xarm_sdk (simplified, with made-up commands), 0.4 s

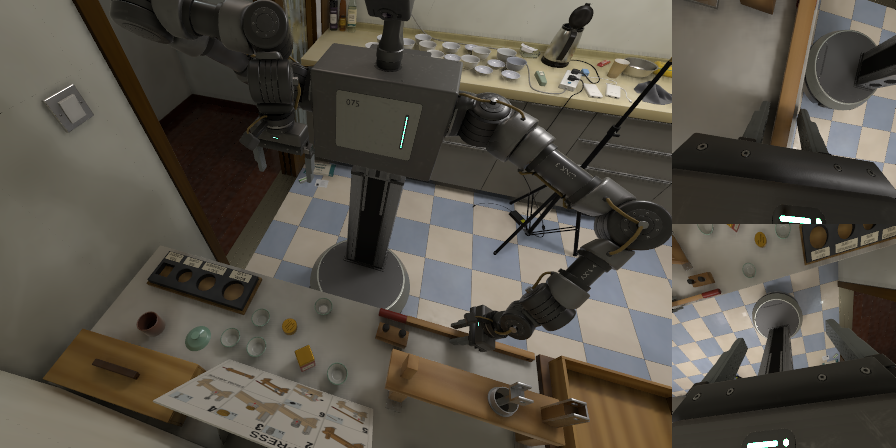R 353 -157 452, 0 0 -100, 0 -100 0, 110. L 418 366 20, 1 -47 -88, -100 -1 0, 39. Base. Camera 832 119 924, -60 -19 -78, -32 95 1
right.set_servo_cartesian([353.2, -157.5, 451.5, -179.9, -0.1, 0.0])
right.set_gripper_position(850)
left.set_servo_cartesian([418.2, 366.3, 19.9, -179.8, -27.9, -89.5])
left.set_gripper_position(301)
base.move(0.0, 0.0, 0.0)

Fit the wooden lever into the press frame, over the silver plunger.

right.set_servo_cartesian([353.4, -157.5, 451.5, -179.9, -0.1, 0.0])
left.set_servo_cartesian([418.4, 366.3, 20.0, -179.8, -27.9, -89.5])
left.set_gripper_position(0)
base.move(-0.2, 0.0, 0.0)
